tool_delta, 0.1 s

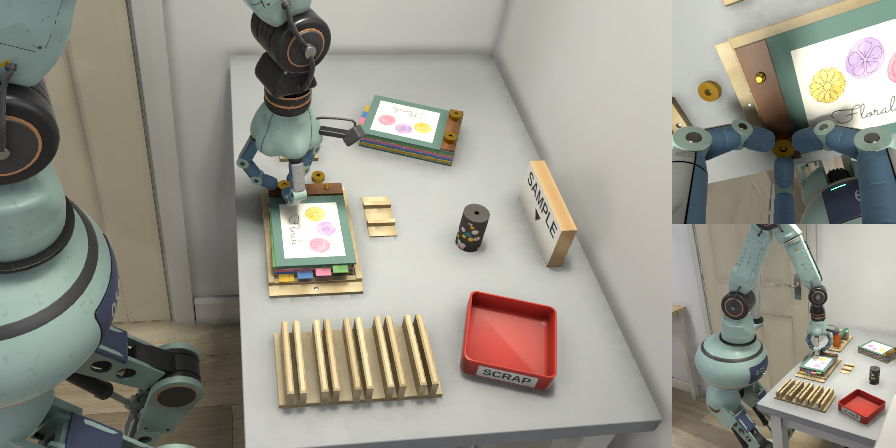R -21 719 763, -1 100 0, -63 -1 -78, 18, tips 0 -18 132, 14 8 132, -14 8 132. Base. Camera 1558, 5 72 70, 100 -7 0

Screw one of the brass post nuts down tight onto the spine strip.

R500500499500499447504t500498500i502501500m498501500 B500500500
